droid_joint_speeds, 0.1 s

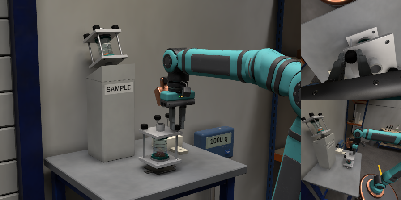R joints -18 -17 110 0 88 4, 457 129 160, 0 0 -100, -25 97 0, 25. Camera -888 584 529, 95 -25 -19, -26 -97 1

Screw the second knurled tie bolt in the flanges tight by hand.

[0.00, 0.01, -0.01, 0.00, 0.04, 1.99, 1.00]
